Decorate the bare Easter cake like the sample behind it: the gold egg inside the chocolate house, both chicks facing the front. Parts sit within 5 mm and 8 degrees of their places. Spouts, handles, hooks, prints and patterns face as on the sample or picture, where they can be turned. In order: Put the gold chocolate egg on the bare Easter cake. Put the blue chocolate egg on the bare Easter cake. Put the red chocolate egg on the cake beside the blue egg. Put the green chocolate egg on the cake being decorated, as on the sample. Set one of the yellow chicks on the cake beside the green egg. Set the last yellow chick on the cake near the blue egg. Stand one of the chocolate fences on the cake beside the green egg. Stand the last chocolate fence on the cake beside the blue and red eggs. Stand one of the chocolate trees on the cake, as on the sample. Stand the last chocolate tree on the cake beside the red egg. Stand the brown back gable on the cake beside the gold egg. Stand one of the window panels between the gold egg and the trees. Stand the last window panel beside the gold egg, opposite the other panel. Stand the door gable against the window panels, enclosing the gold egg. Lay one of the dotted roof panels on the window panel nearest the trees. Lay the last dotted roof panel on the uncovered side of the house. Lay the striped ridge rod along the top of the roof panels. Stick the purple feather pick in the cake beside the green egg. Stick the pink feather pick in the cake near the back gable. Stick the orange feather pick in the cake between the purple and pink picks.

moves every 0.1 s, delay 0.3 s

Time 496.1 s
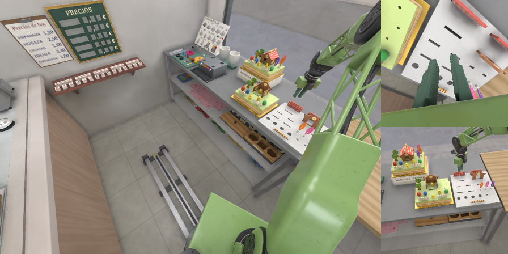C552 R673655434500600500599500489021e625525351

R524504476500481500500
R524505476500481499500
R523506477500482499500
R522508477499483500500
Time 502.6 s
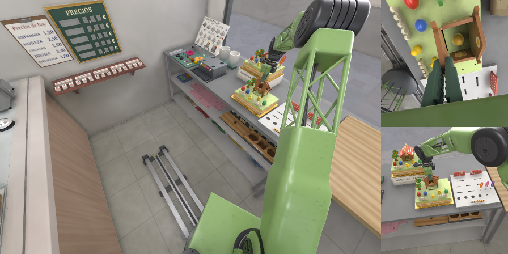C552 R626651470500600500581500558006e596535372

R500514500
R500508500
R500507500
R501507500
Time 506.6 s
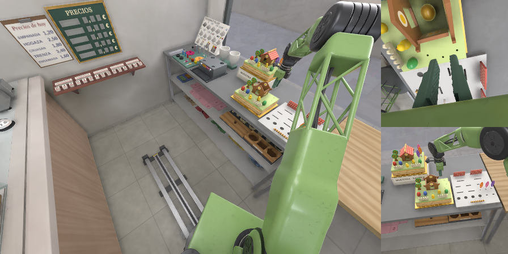C552 R650656461500600500581500558020e611536368

R549518481
R547520482
R542523484
R535524486
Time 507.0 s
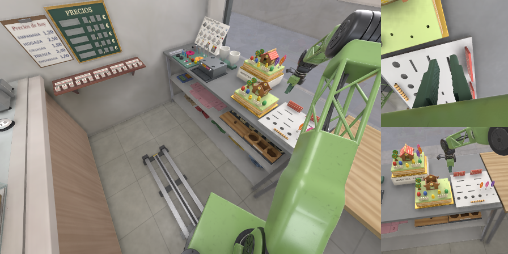C552 R669661453499600500582501557020e625541364

R522520491
R510515496
R503507499
R501502500
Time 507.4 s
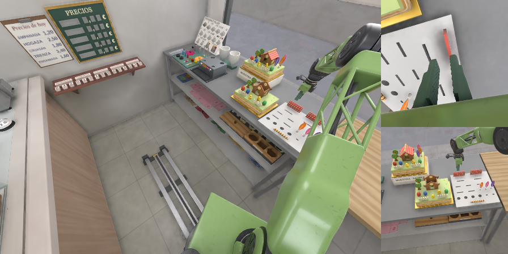C552 R690672445499600500582501557020e637548362

hold
hold
R499504500
R500509500
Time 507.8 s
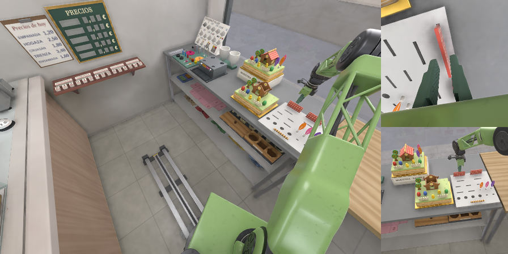C552 R693676444500600500582500557020e639551362

R500515500
R500517500
R500514500
R500509500
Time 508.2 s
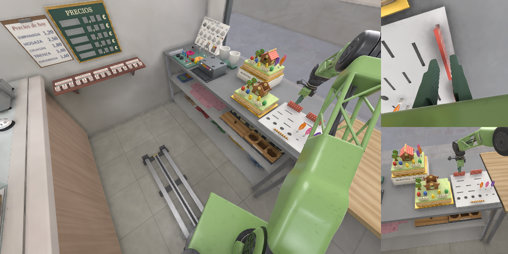C552 R693677444500600500582500557020e639552363

R500504500
R500502500
R500501500500500500487
hold
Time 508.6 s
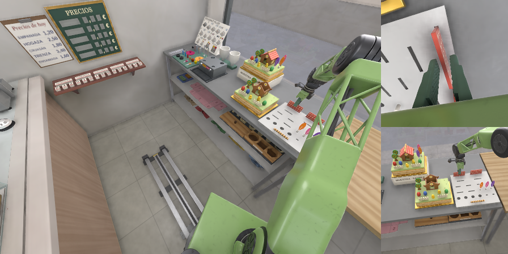C552 R693683444500600500582500557020e640555364

hold
hold
R500500500500500500497
hold
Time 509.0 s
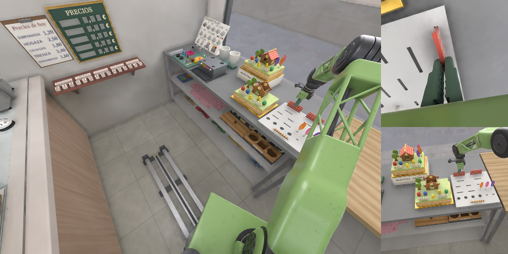C552 R693684444500600500582500557006e640555364

R500499500
R500494500
R499488500
R498480501500501500500
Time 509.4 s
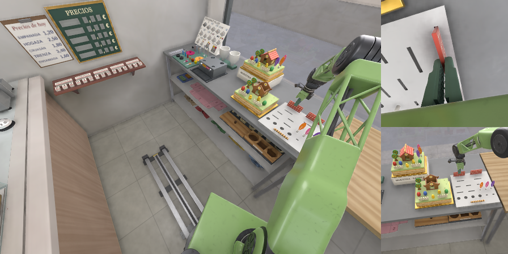C552 R693684444500600500582500557005e640555364

R496475502500502500500
R489473505499506501500
R483474509498510502500
R480476511498514504500
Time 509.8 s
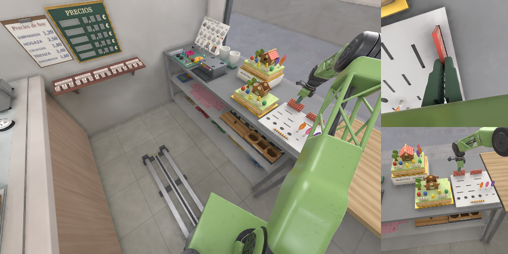C552 R692678444500600500582500557005e639553363

R479478511498517504500
R478481511498518505500
R476482513499518505500
R477483512499518505500
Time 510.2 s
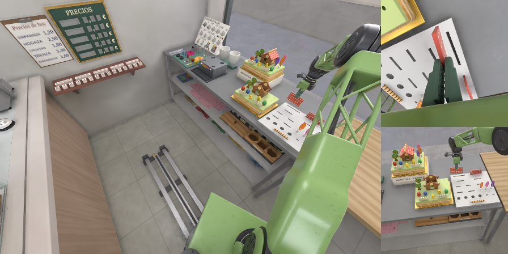C552 R685667448496600498591505542005e635548363

R476483512499518505500
R476484514499518506500
R475484514500518506500
R475485514500518505500
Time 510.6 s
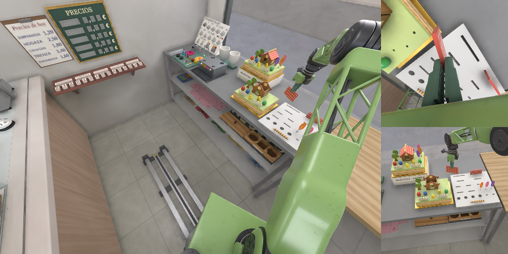C552 R675659453488599498598512516005e631546364

R475485514501518505500
R475486515501518505500
R475487515501518505500
R475488516502517505500
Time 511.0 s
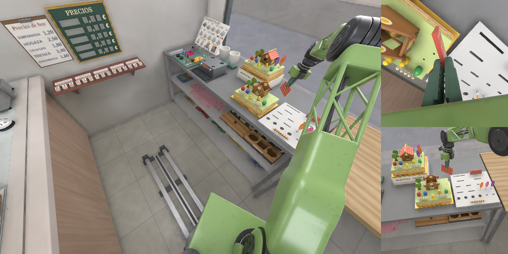C552 R664652459480598502597520489005e626543365

R475488516502518505500
R475488516502518505500
R474489517503518505500
R474492517503518505500
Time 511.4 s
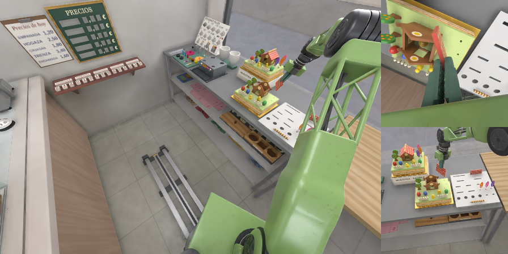C552 R654647465475597509591526467005e622540365

R475493517503518504500
R475494517504517504500
R474497516504517503500
R477503516503515503500
